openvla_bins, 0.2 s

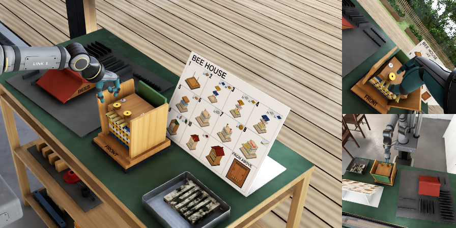R -194 -55 1592, -1 80 60, 76 -38 52, 22, tips 12 15 104, 13 63 105, 5 36 62. Base. Camera 1131, 1 -80 -60

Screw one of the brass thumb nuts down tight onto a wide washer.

128 128 129 128 128 128 71 128 128 128 128 128 128 128 128 128 147 128 128
